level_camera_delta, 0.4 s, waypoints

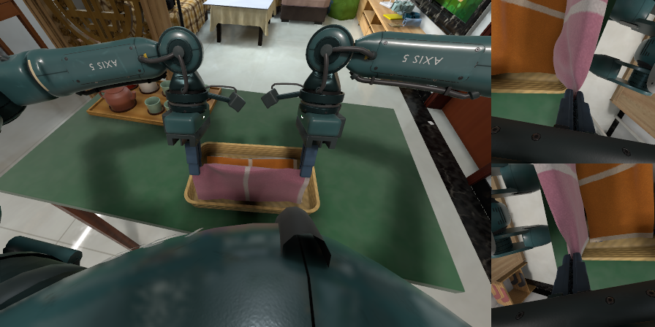R 120 325 238, -3 92 -38, 7 38 92, 3. L -103 329 247, -3 92 -38, -7 -38 -92, 3. Base. Head 12 52. Camera 455, 0 79 62, 100 0 0

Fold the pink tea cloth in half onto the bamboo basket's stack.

R500501498500500500502 L499504491500500500501
